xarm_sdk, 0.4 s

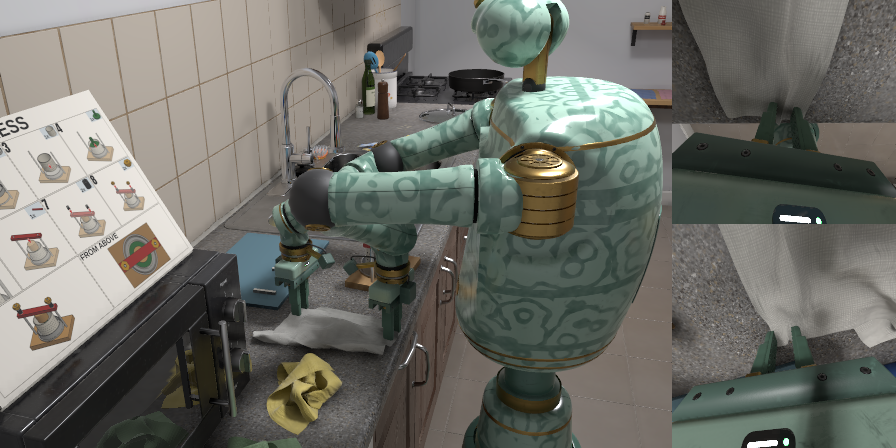R 483 -53 13, 0 1 -100, 25 97 1, 22. L 274 11 13, 1 0 -100, -33 -94 0, 21. Base. Camera 128 1126 726, 20 -90 -39, -98 -21 -4
right.set_servo_cartesian([483.0, -53.4, 13.3, 179.7, -0.2, 165.3])
right.set_gripper_position(169)
left.set_servo_cartesian([273.8, 10.9, 13.3, 179.9, -0.3, -19.2])
left.set_gripper_position(161)
base.move(0.0, 0.0, 0.0)

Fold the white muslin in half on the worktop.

right.set_servo_cartesian([483.3, -53.4, 8.8, 179.7, -0.2, 165.3])
right.set_gripper_position(123)
left.set_servo_cartesian([274.2, 10.9, 9.9, 179.8, -0.3, -19.1])
left.set_gripper_position(130)
base.move(0.0, -0.1, 0.0)
